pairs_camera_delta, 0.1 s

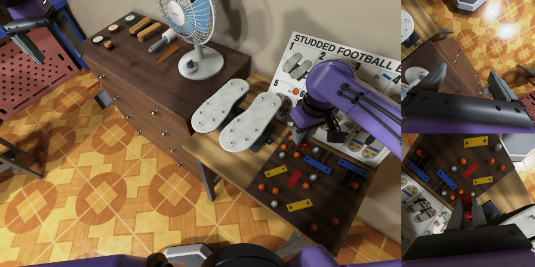R 284 9 580, 13 55 82, -94 32 -7, 21. L -346 -196 503, 13 55 83, -99 15 5, 94. Base. Camera 681, -13 -55 -83

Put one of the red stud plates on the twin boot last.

R: position x=-42 y=-57 z=+18 rotation rx=-0.8 ry=-5.6 rz=-8.3 grip=-21 | L: position x=+0 y=+0 z=+0 rotation rx=-0.1 ry=+0.1 rz=-0.1 | base forward=+0 left=+0 turn_left=+0.0
